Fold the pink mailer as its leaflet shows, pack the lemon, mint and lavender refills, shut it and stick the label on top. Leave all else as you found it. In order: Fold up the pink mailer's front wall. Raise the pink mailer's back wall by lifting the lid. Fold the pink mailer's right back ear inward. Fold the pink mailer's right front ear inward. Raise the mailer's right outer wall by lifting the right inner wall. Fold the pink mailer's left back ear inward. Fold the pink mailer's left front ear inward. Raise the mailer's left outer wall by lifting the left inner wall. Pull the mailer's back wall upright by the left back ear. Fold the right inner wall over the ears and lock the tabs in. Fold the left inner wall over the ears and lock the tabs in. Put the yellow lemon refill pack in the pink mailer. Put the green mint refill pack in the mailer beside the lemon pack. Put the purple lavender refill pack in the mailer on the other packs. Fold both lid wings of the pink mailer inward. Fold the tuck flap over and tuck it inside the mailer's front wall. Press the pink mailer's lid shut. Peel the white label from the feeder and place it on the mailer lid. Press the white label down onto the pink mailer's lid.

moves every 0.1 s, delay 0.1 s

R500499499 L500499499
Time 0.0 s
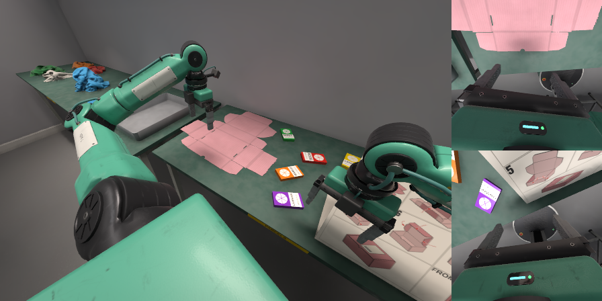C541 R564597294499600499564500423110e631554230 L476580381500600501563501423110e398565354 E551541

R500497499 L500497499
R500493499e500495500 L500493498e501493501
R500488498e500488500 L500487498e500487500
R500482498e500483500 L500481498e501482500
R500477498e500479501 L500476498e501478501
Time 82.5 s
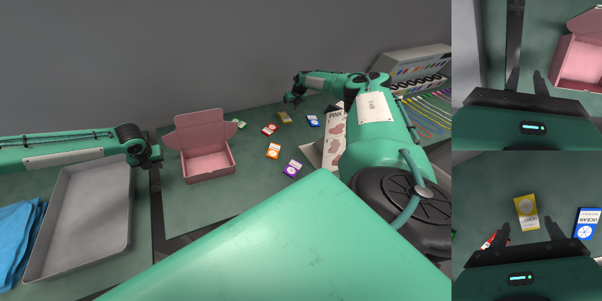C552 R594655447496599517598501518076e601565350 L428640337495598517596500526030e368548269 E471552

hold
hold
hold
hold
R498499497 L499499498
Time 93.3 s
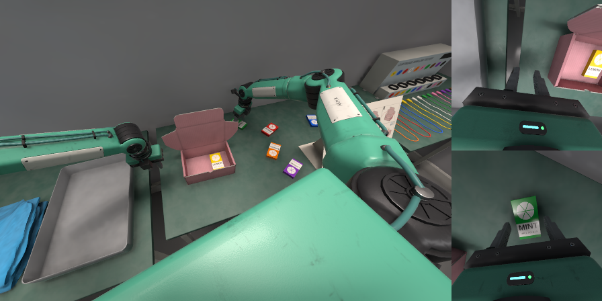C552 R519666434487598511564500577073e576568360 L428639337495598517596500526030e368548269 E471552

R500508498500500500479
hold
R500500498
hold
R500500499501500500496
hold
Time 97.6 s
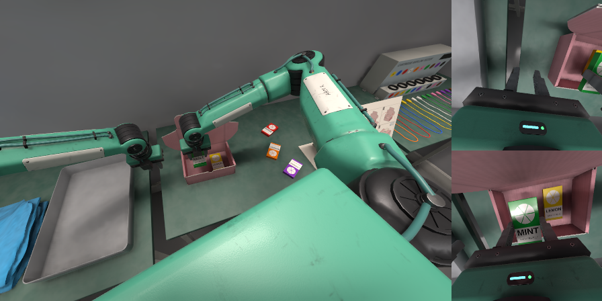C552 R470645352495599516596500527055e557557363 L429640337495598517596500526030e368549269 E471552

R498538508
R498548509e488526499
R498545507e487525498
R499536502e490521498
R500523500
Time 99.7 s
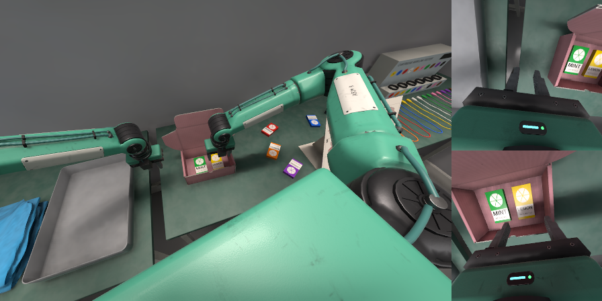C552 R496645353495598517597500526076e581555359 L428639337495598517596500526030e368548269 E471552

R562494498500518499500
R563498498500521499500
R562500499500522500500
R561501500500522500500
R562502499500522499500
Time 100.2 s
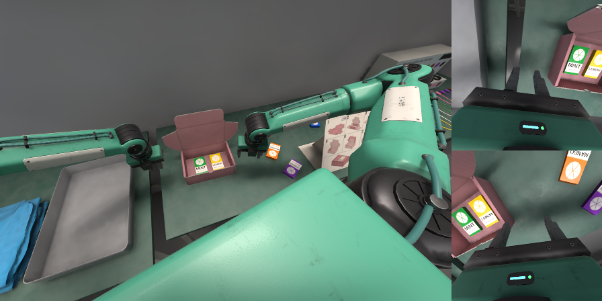C552 R529644353501598517600500491076e613557343 L428640337495598517596500526030e368548270 E471552

R561502499500521499500
R561502499500521500500
R561502499500522500500
R562503499500522500500e532506446
R560507498500521499500e526508448
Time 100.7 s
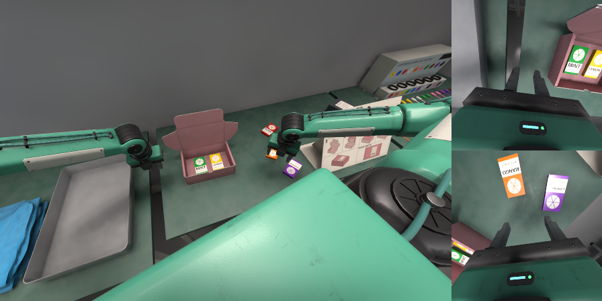C552 R562646353508599515588500453076e638559316 L428640337495598517596500526030e368548270 E471552

R553519498500517499500
R543528498500512500500
R526521498500507500500
R509507499
hold
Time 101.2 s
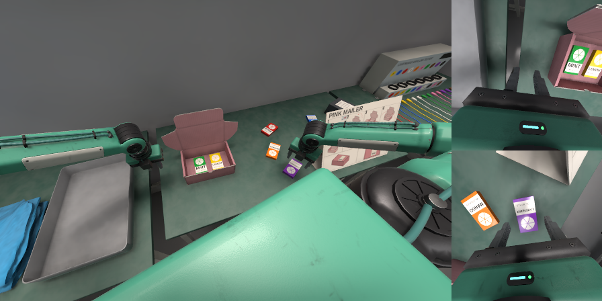C552 R583655353511599513575500434076e646560297 L428639337495598517596500526030e368548270 E471552

hold
hold
hold
R499498498
hold
hold
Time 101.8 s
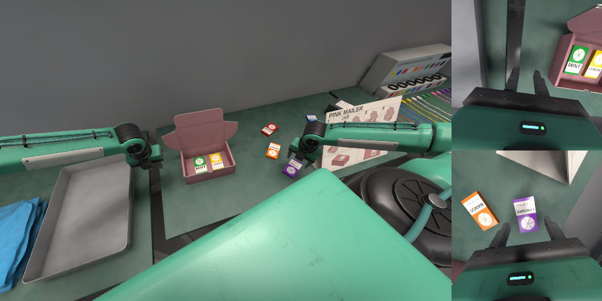C552 R583654353511599513575500434076e647560297 L428639337495598517596500526030e368548270 E471552

hold
R501517500500500499497
R501534502e489496529
R500536501500500500500e488496530
R499527500e490498522
R500516498
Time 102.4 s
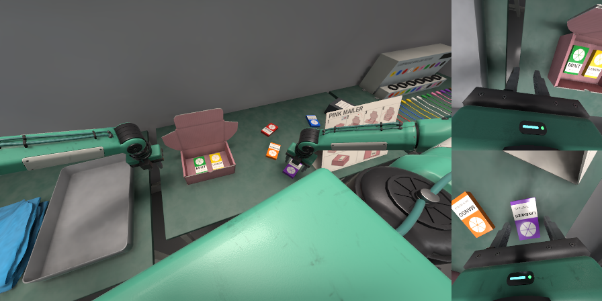C552 R583666353512598512575499434073e643559306 L428640337495598517596500526030e368548270 E471552

R500508498500500500479
hold
hold
R500501499
R500501499500500500496
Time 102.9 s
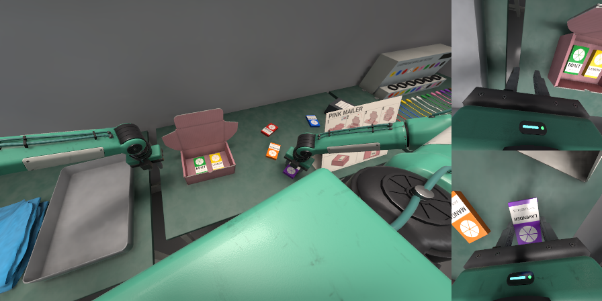C552 R584671353512599512575499434055e642560309 L428640337495598517596500526030e368548270 E471552

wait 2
R500500499
R500499499
R500492499
R497482499
R481467499
R463457499
R449459500
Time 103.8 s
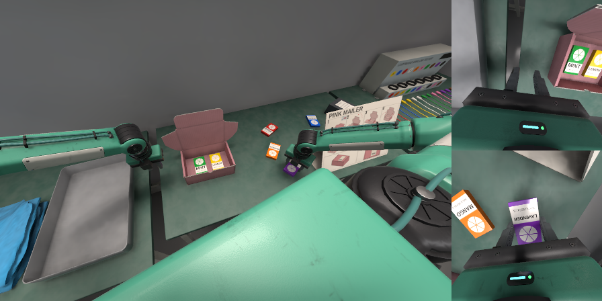C552 R580663353512599512575500434055e642559307 L428640337495598517596500526030e368548270 E471552

R442467500
R438473500
R437476500500499500500
R436479499500490501500
R436481499500481501500e454496547
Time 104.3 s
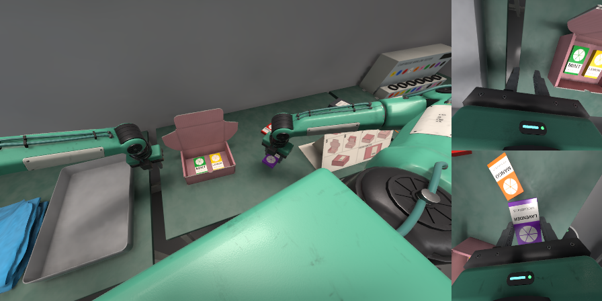C552 R551646354512598512575499434055e629560327 L428640337495598517596500526030e368548270 E471552

R435482500501473500500e449493545
R435484501501468500500e448493540
R434487500500466500500e446495536
R434491500500466500500e444496532
R434497500500466501500e442495527
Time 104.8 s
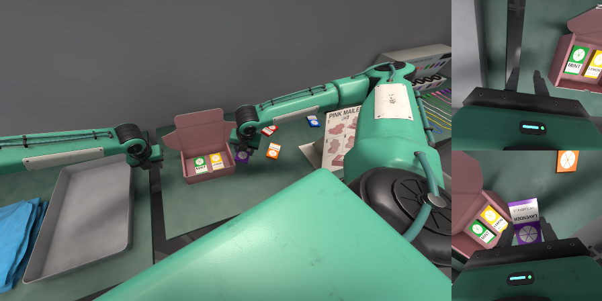C552 R516638354505598517597499478055e603557350 L428640337495598517596500526030e368548270 E471552

R435504501500468501500
R437514500500476500500
R443520499500486500500
R465515499501494501500
R488506499
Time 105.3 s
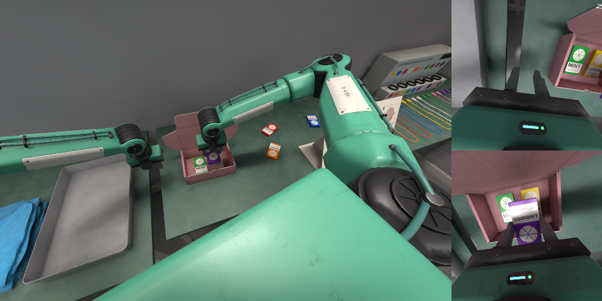C552 R483643355497599516597499526055e572558361 L429640337495598517596500526030e369548269 E471552

hold
hold
hold
hold
R500500500
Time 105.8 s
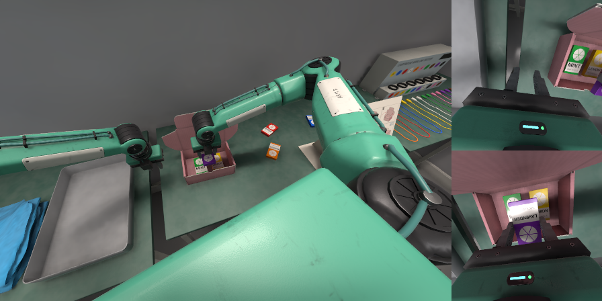C552 R480644355495598517596500527055e569560362 L428640337495598517596500526030e368548270 E471552

hold
hold
hold
hold
R499515504e494505501
R497531509
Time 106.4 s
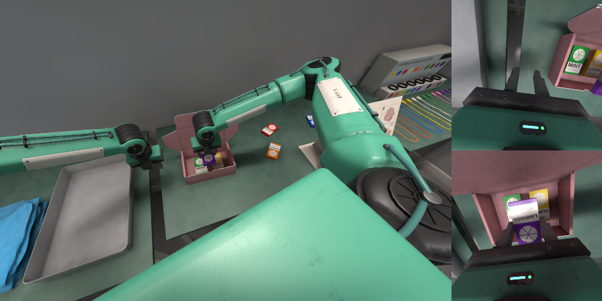C552 R480645355495598517596500527055e569560362 L428640337495598517596500526030e369548269 E471552

R497538509
R498537506500500500500
R500530502
R500521500
R500511499
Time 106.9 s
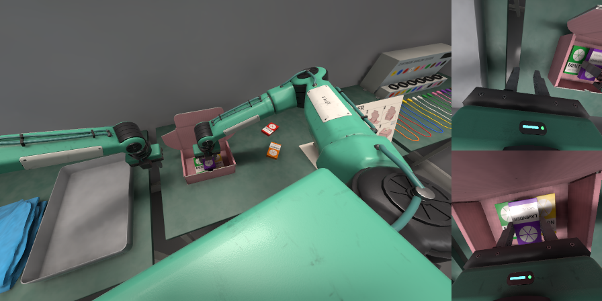C552 R479661358496599517596500527055e566568362 L429638337495598517596500526030e368547269 E471552

R500506499500500500510
R500501499500500500508
hold
hold
hold
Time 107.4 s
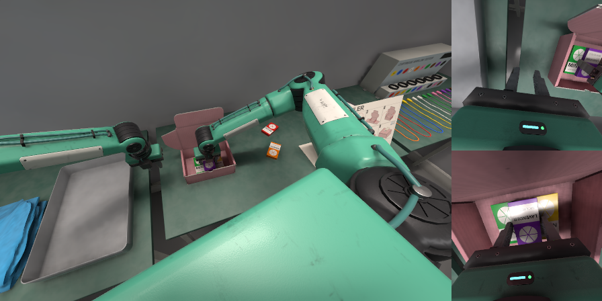C552 R479665359496598517596500527063e565570362 L428638337495598517596500526030e368547269 E471552

hold
R500495498e497496500
R501476495e502485501
R503456492e508477501 L500497500501502500514
R509447492501497501500e520472500 L498488507504511498500
R516447495502492503481e533474496 L496476516508521496500
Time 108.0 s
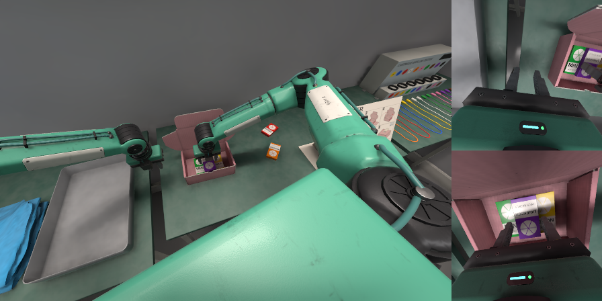C552 R479657357495598517596500527063e567566362 L429640337495598518597500526040e369548269 E471552

R526452500505482508500e555477488 L495471519511528494500
R533456505507473512500e573480477 L496470520514533493500e492498489
R539461506508468514500e584489466 L496472519514536493500e482511476
R540462508509468515500e584493456 L495471520515536493500e485520480
R539466510508469514500 L494473519514534493500e489522485
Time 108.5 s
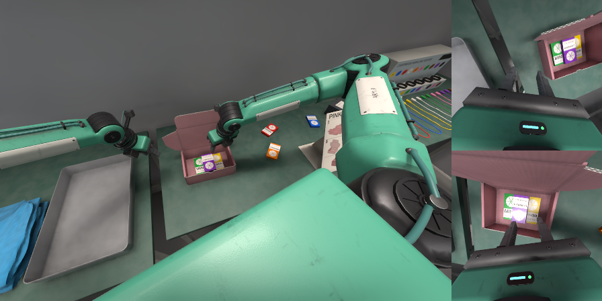C552 R493632358472594520579511560044e598554352 L427626347519593532596490473044e361547260 E471552

R537470511508470512500 L495474519513532493500
R536480514508473511500 L498482518512530494500
R533489518507475511500 L501489518512528495500
R532496521506476511500 L503496518511526495500e509525513
R528502524507476510500 L506505515510526495500
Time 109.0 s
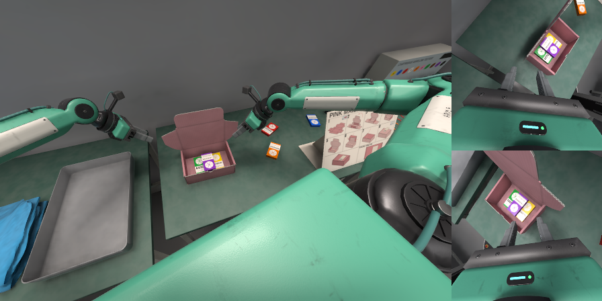C552 R513618366443582509535514592044e630556327 L425614358549582531563492423044e358559257 E471552

R524507527507476510500 L509514510510526495500
R518512529507476510500 L509519506510523495500
R502514535508473512500 L505511503507514497500
R489515536508472513500 L501503500
R487510523506481509500
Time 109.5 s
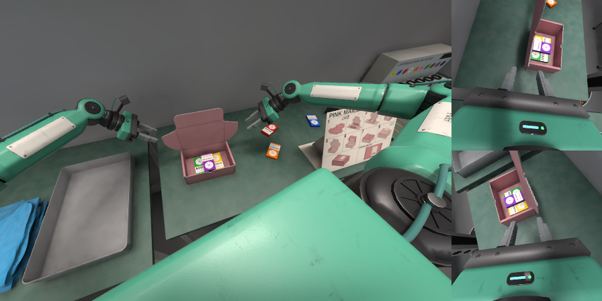C552 R523624382428568489489505599044e629558327 L429620363566572519527501404044e364574263 E471552

R494503507
hold
hold
hold
hold
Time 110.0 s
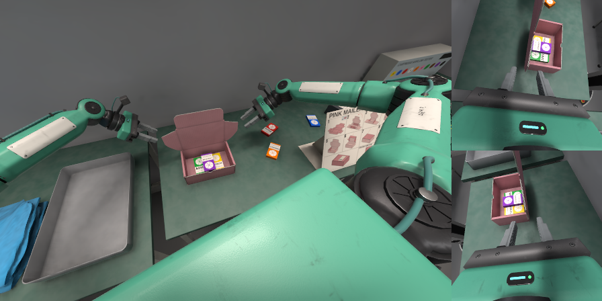C552 R520626388425563480473499596044e623560335 L429620363566572519526502404044e364574263 E471552

hold
hold
hold
R485508495500499500496 L511512501500501500496
R471518492500499500494 L522525504500501500494e514511514
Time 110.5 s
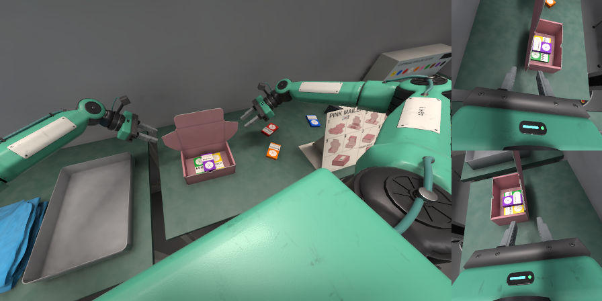C552 R520627388425563480473499596044e623560335 L429620363566572519526502404044e364574263 E471552

R468522492 L525529505
R476517493500500500488 L520521504500500501488
R486509494 L513512501
R494503496500500500474 L506503500501500500474
hold
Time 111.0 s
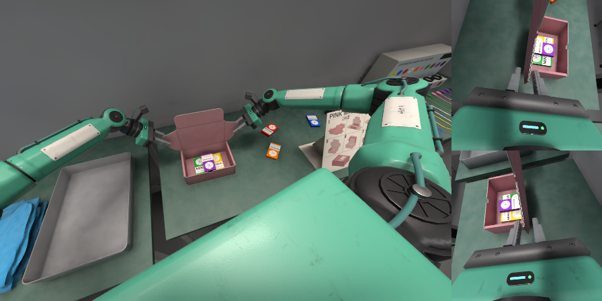C552 R508636384425563478472499596026e615564340 L439632365566573518525502403026e370579268 E471552

L500500498
hold
R499499499500501500500 L500500498499499500500
R499499498500504500500 L500500498498496499500
R500499497499509500500 L500500497498491499500
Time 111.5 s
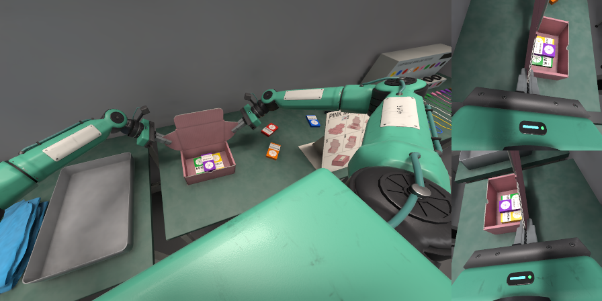C552 R507636385425563479473500596002e615564341 L440632366566573519527502404002e370579268 E471552

R499499494497519499500 L502499496496482499500
R499499492496528498500 L503499494494472500500e487476492
R499499491496530497500 L504499493494470500500e489464496
R498499493497523498500 L504499495495477501500
R497499496498516498500 L502499498497485501500
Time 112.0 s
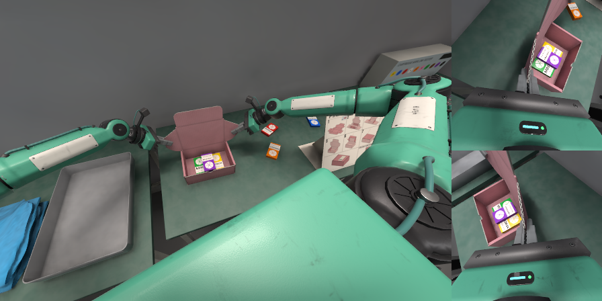C552 R507636382424565506513506599002e622561336 L441632364555574539562495422002e364571265 E471552

R497499497499512499500 L502499498497488501500
R497499496499511499500 L502499498497489501500
R497499495499511499500 L503499497497489501500
R497499495499511499500 L503499497497489501500e506479509
R497499494499510499500e497498503 L503499496497489501500e506484508
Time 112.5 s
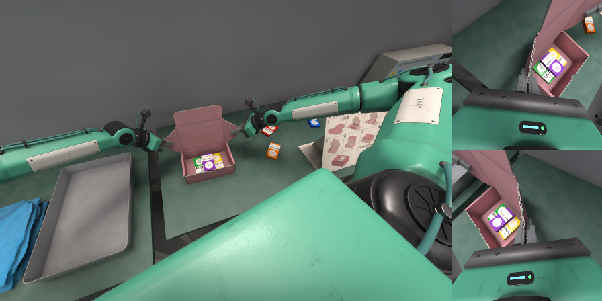C552 R507636381429567522535507593002e621554336 L442632363544576548578494438002e365560266 E471552

R497499494499511499500e502513499 L503499496497488501500e504494506
R496499494500515498500 L505500496497485502500
R496499494501520498500e501514500 L507500495497482502500e503521503
R495499494501521498500e491517507 L508501495497480502500e503534502
R493500494502523497500 L507502495498477502500e508531507
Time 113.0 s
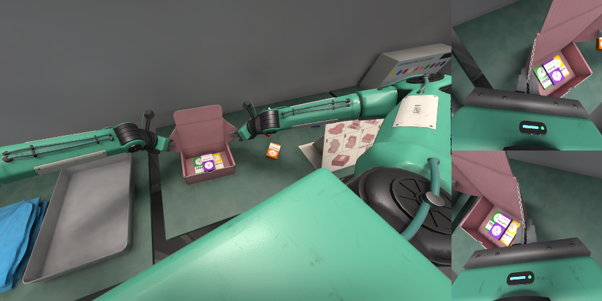C552 R505635378440569540561507579002e622559335 L444631362527578557593495463002e366558268 E471552

R491501492504531498500 L510503495500470504500
R490503489507537499500 L513505493503462505500
R490505487513538503500 L514507491510461505500
R492508486518533506500e439543528 L512510488517467505500e535535523
R497511484524521509500e454543514 L508514484524480505500e526534512
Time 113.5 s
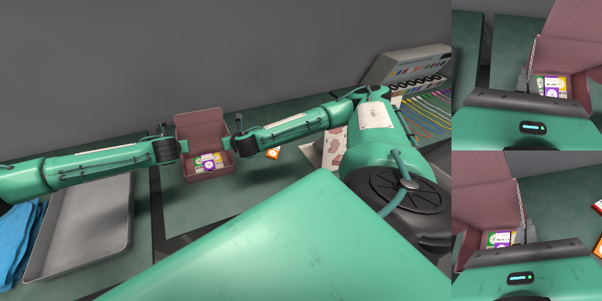C552 R501636373475559577595500531003e605573347 L450632359483569571597501522003e377574277 E471552

R502513483528508509500e471541502 L505516482527491507500e516532501
R504513484527502507500e482536496 L503516482526497507500e512532498
R504512488524501506500e483530496 L501515486522498507500e512528498
R502510492518501504500e486524496 L500512490517499505500e510521498
R501506495513501503500e492520494 L499509493512499504500
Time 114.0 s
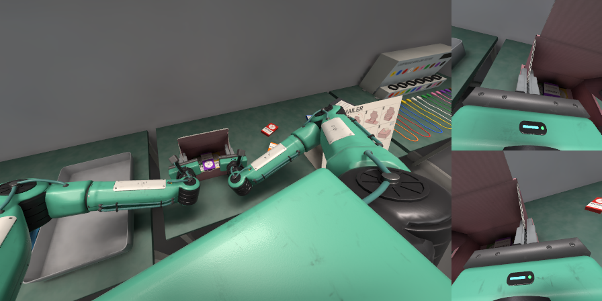C552 R502643366479516597598505520002e589592350 L454639352470528591594496533002e386589279 E471552

R501503497507501501500 L499504495
R501500498
hold
hold
L498500498500498500516
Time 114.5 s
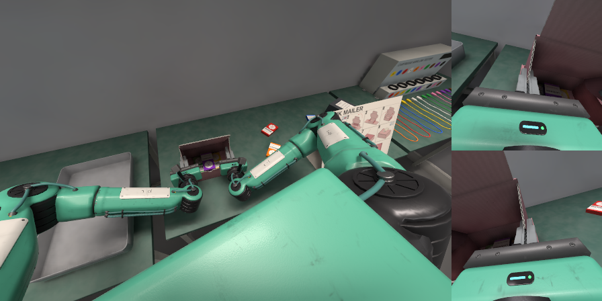C552 R502644365479508598598505520002e588597348 L454640351469520593595496532002e388593279 E471552

hold
L499500499
hold
L500499496500501500500
L504496486500503500500
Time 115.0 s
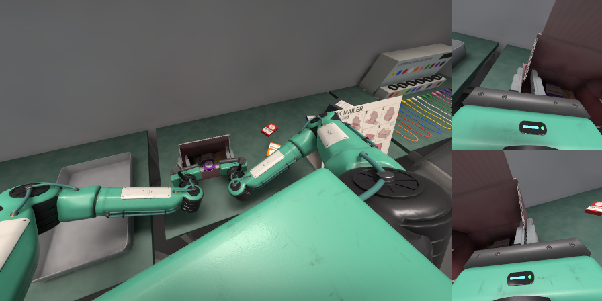C552 R502644365480508598598505520002e588597348 L454641351468520592594496534018e389594279 E471552

L507494476500505500500e493497496
L510493469500509500500e488493494
L504493468498513501500e480485491
L477495475491511506500e465470483
L451495485483508512500e455455475
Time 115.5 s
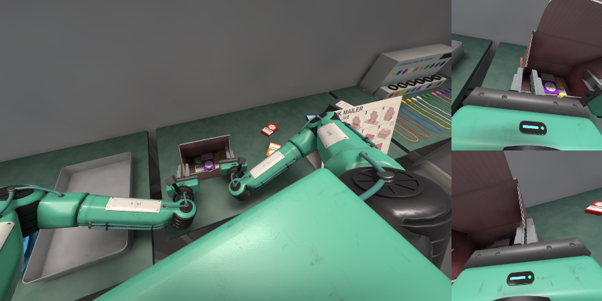C552 R502644365480508598598505520002e587597348 L456638338482523596598498519018e383591276 E471552

L444488502473510519500e451446467
L450480515466514524500e460446468
L465472522466518522500e480435485
L480466524468519518500e499419503
L489462524470520516540
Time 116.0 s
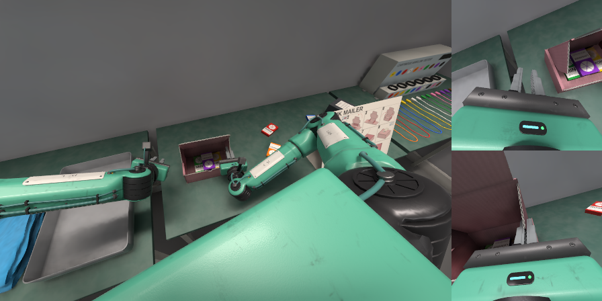C552 R502644365480508598598505520002e588597348 L432629343487563576592537485018e363563263 E471552

L499461520471522514540
L506460516472523512540
L514460515473524510540
L528467515471528507540
L540475514469531504524
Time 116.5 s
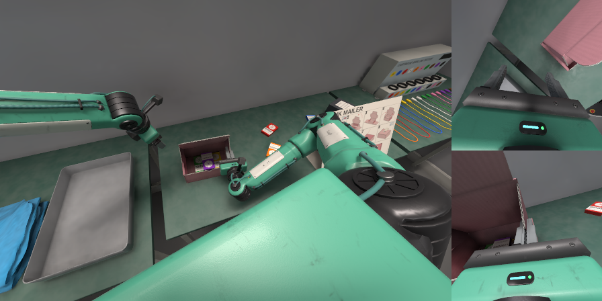C552 R502645365480507598598504520002e588597348 L434609354492592539564535432096e376525270 E471552

L551484513471531501500
L559493512476527499500
L562503511485518499500e555522538
L560510511e552517530
L540514506e534513518
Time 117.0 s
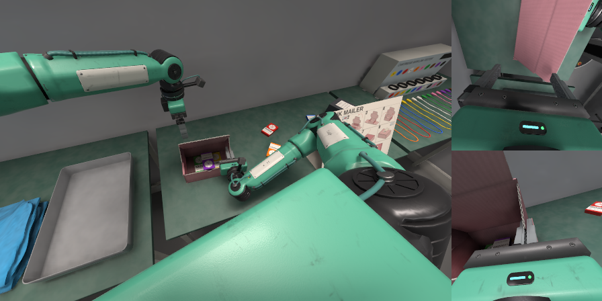C552 R502645365480508598598504519002e587597347 L463605361499600500526500403110e401530290 E471552

L516516499e513511508
L501516491e499509502
L501515486e495507500
L503517486e496507500
L503520487e498507501
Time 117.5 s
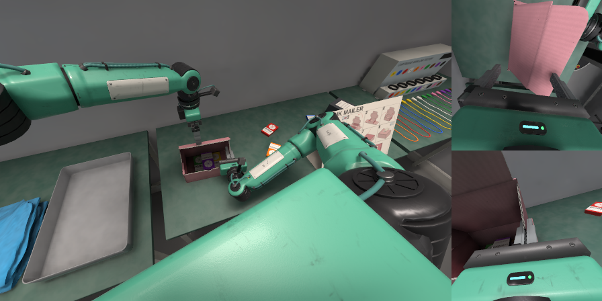C552 R502645365480507598598504519002e587598348 L471613359499600500526500404109e409535295 E471552

L502522490
L501521494
L499519497
R499498499500500500516 L499516499
L499510500
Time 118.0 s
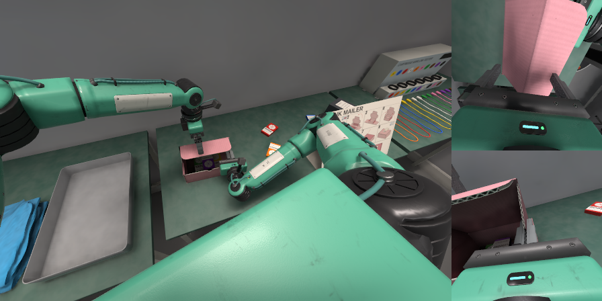C552 R502645365480507598598504519003e587598348 L472623356499600500526500403110e408539295 E471552

L499505500
hold
R500499498
R502499489500498500500e508507493 L498500500501500500500
R505499477500495500500e515510488
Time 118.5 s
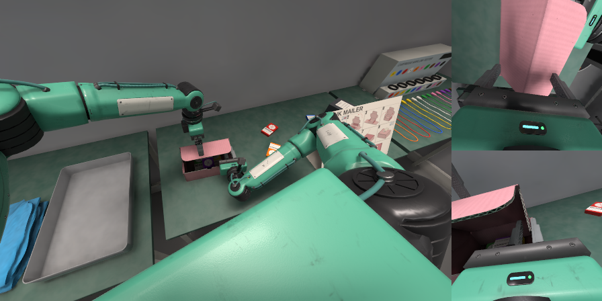C552 R502644365480507598598505520018e587598348 L472625356499600500526500403110e408541296 E471552

R507498468500491500500 L499500499
R508496467500488500500
R523497483495490499500
R542497505490496497500e552461487
R542498523481500493500e557451482
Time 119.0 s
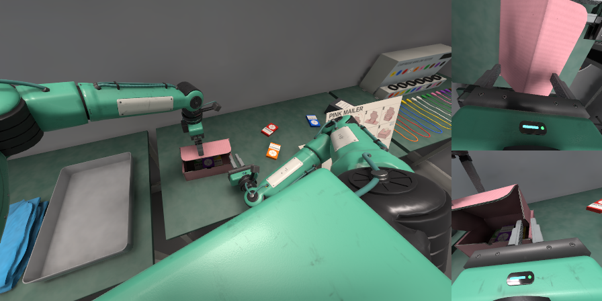C552 R510643353465512593594505534018e599597342 L472625357499600500526500403110e408541296 E471552

R528500533473500490500e549449481
R517500536468500489500
R506502535469500489500
R498504534470500490500
R494505534471501490540
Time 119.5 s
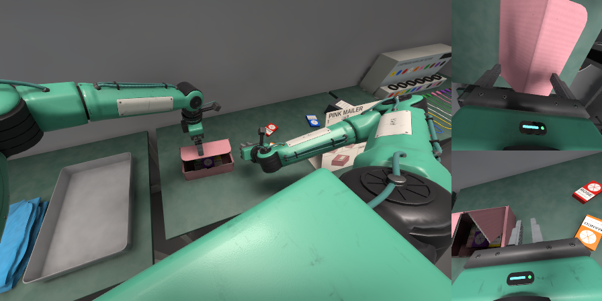C552 R521645371472560575595504532018e621573335 L472625357499600500526500403110e407541296 E471552

R490506533471501490540e479484521
R485508532470501490540e467485529
R483509532470501490540e460496530
R477511527468501489540e452512530
R469514519466500489521e436519533
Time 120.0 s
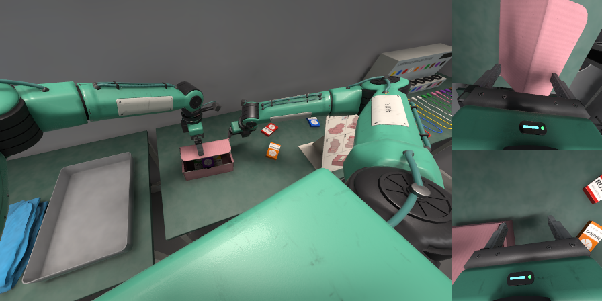C552 R515649390488594532596503528099e609565346 L472625356499600500526500404110e408541296 E471552

R462515513464500488500e421519533
R459514502465500488500e415519527
R457512491466500488500e411521518
R455511484473501491500e418520509
R451510479486501495500e435517502
